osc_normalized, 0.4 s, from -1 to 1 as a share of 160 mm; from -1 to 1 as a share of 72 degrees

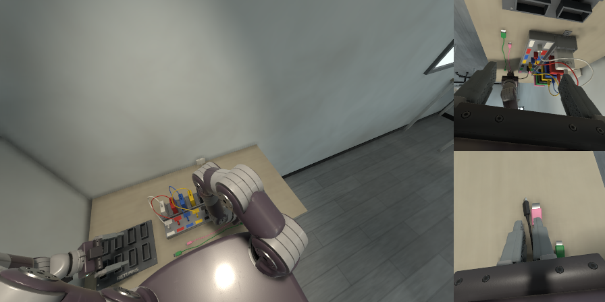R 292 -260 13, 5 -71 -70, -100 -6 -1, 15. L 297 282 192, 16 -67 -73, 99 8 13, 94. Base. Camera 13 -28 912, 61 -26 -75, -39 -92 0

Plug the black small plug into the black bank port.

[-0.005, 0.002, -0.004, 0.001, -0.004, -0.002, 0.99, -0.005, 0.000, 0.002, 0.000, 0.000, 0.000, -1.00, 0.000, 0.000, 0.000]
